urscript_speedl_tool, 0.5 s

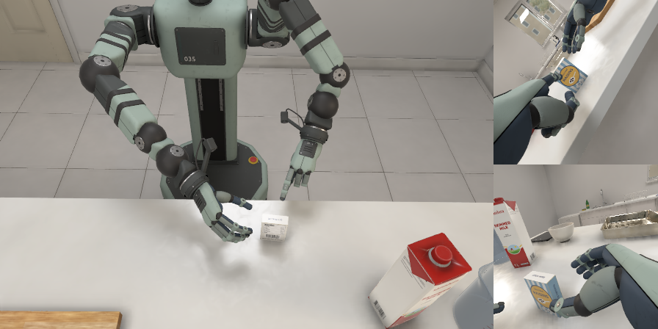R 15 653 395, 90 42 -9, -4 -13 -99, 53, tips 13 7 105, 18 72 105, 3 72 105, -10 73 102. L 127 698 513, -11 95 -28, 33 30 90, 0, tips 23 -66 81, 22 -120 81, 5 -30 61, -8 -28 56. Camera 724, 2 77 64, 100 -2 0

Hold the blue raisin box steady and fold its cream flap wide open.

speedl(in_tool([-0.010, -0.001, 0.046, -0.03, 0.00, 0.02]), a=5) # right
rq_move(115) # right
set_thumb([0.000, 0.007, 0.000]) # right
set_index([0.000, -0.010, 0.000]) # right
set_middle([0.000, -0.011, 0.000]) # right
set_ring([0.000, -0.009, 0.000]) # right
speedl(in_tool([0.001, -0.006, 0.003, 0.00, 0.00, 0.00]), a=5) # left
rq_move(255) # left
set_thumb([0.000, 0.004, 0.002]) # left
set_index([0.000, 0.000, 0.000]) # left
set_middle([0.000, 0.000, 0.000]) # left
set_ring([0.000, 0.000, 0.000]) # left
